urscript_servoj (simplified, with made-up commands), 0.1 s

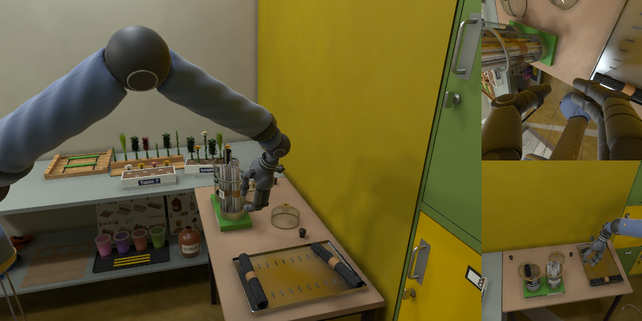R joints -13 125 -25 92 -21 54 -110, 619 -749 994, 18 45 -88, -59 -66 -46, 37, tips 0 -31 177, 15 29 178, -15 30 178. Torso joints 623. Base. Camera -382 -1161 1603, 84 37 -39, 39 -92 -2
servoj([-0.2288, 2.1858, -0.4427, 1.6111, -0.3610, 0.9427, -1.9268])
rq_move(192)
set_thumb([0.000, -0.031, 0.177])
set_index([0.015, 0.029, 0.178])
set_middle([-0.015, 0.030, 0.178])
set_torso([0.623])
set_base([0.000, 0.000, 0.0000])

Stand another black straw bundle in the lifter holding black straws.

servoj([-0.2361, 2.1583, -0.4559, 1.5742, -0.4586, 0.9888, -1.7510])
rq_move(193)
set_index([0.015, 0.030, 0.178])
set_middle([-0.015, 0.029, 0.178])
set_base([0.000, 0.000, -0.0001])
